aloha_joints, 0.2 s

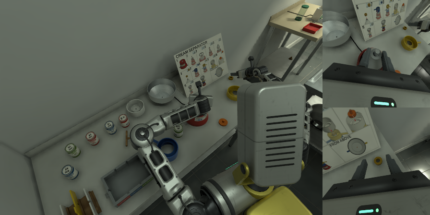R joints 63 64 -55 62 -104 42 -1, 630 -546 77, 78 -7 -63, -9 -100 0, 55. L joints 106 11 -94 101 -123 58 69, 494 -123 189, 65 -47 -60, -58 -81 1, 31. Torso joints 296. Base. Camera 22 306 873, 58 -24 -78, -45 -89 -6
[1.852, 0.200, -1.646, 1.770, -2.147, 1.020, 1.209, 0.28, 1.104, 1.119, -0.966, 1.087, -1.816, 0.741, -0.012, 0.50, 0.296, 0.000, 0.000, 0.000]

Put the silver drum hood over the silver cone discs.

[1.851, 0.200, -1.646, 1.770, -2.147, 1.020, 1.209, 0.51, 1.104, 1.120, -0.965, 1.087, -1.816, 0.741, -0.012, 0.50, 0.296, 0.000, 0.000, 0.000]
